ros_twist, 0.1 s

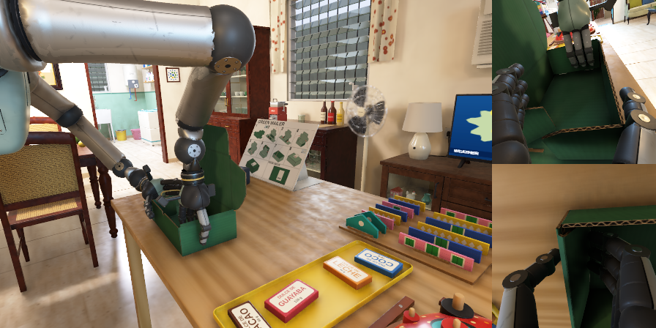R 434 -109 42, -1 -5 -100, 2 100 -5, 33, tips 0 -25 145, 23 26 147, 0 26 147, -23 25 147. L 435 88 79, 13 -99 -11, -94 -9 -32, 126, tips 0 73 145, 23 -72 147, 0 -71 147, -23 -72 147. Base. Camera 151 -751 411, 55 80 -25, 82 -58 -4

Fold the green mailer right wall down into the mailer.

right_twist: {linear: {x: 0.000, y: 0.004, z: 0.056}, angular: {x: 0.69, y: -0.02, z: 0.01}}
right_gripper: {position: 0.025}
right_thumb: {thumb_x: 0.000, thumb_y: 0.000, thumb_z: 0.000}
right_index: {index_x: 0.000, index_y: -0.011, index_z: 0.000}
right_middle: {middle_x: 0.000, middle_y: -0.009, middle_z: 0.000}
right_ring: {ring_x: 0.000, ring_y: 0.000, ring_z: 0.000}
left_twist: {linear: {x: 0.000, y: 0.000, z: 0.000}, angular: {x: 0.00, y: 0.00, z: 0.00}}
left_gripper: {position: 0.126}
left_thumb: {thumb_x: 0.000, thumb_y: 0.000, thumb_z: 0.000}
left_index: {index_x: 0.000, index_y: 0.000, index_z: 0.000}
left_middle: {middle_x: 0.000, middle_y: 0.000, middle_z: 0.000}
left_ring: {ring_x: 0.000, ring_y: 0.000, ring_z: 0.000}
cmd_vel: {linear: {x: 0.000, y: 0.000}, angular: {z: 0.00}}
